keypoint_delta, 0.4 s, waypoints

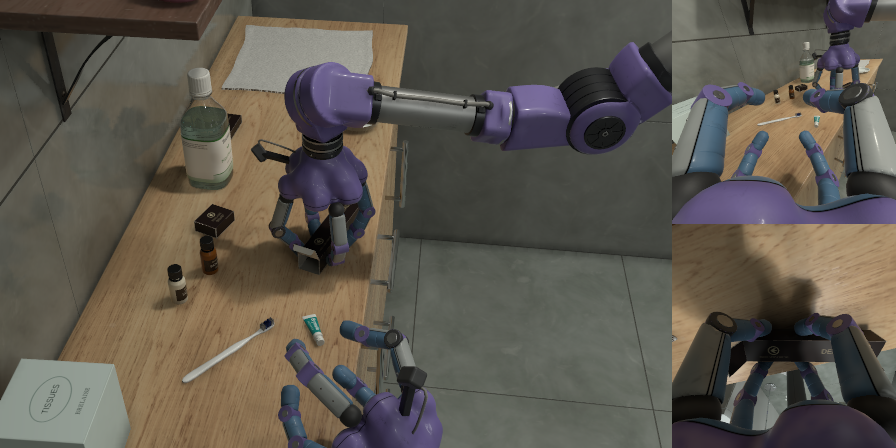R -23 850 1002, 0 100 0, 94 0 34, 53, tips 0 -38 178, 35 -1 178, -2 35 178, -34 1 178. L -19 737 645, -55 1 84, 67 -60 45, 80, tips 0 50 179, 50 0 179, 0 -50 179, -49 0 179. Camera 873, 0 63 78, 100 0 0

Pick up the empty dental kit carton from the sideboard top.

R498455490502496498478502475t500503499i494505497m505495498r504494498 L500500500497503498503497502t500499500i500500500m500500500r500500500
